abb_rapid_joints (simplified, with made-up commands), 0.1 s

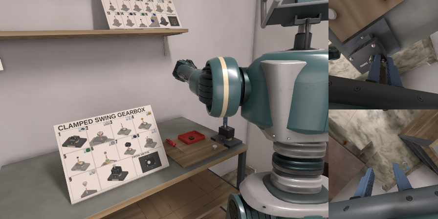R joints 115 54 -123 120 -82 72 -121, 390 -228 180, -1 0 -100, -2 100 0, 40. L joints 96 18 -116 82 -81 66 141, 505 75 97, 1 0 -100, 98 -18 1, 13. Torso joints 487. Base. Camera -549 346 530, 95 6 -30, 5 -100 -6
T_ROB_R: MoveAbsJ [115.2,53.6,-123.0,119.5,-82.4,72.4,-120.5], v10, fine, tool0;
T_ROB_R: g_MoveTo 39.6;
T_ROB_L: MoveAbsJ [95.5,17.8,-116.4,81.7,-81.0,66.1,140.7], v10, fine, tool0;
T_ROB_L: g_MoveTo 13.0;
Set_torso [486.8];
Set_base [0.0,0.0,0.0];

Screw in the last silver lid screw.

T_ROB_R: MoveAbsJ [115.1,53.6,-123.1,119.5,-82.5,72.3,-120.5], v10, fine, tool0;
T_ROB_L: MoveAbsJ [96.9,16.8,-118.9,81.5,-79.1,64.6,167.4], v100, fine, tool0;
Set_torso [487.9];
Set_base [-0.2,0.1,0.0];
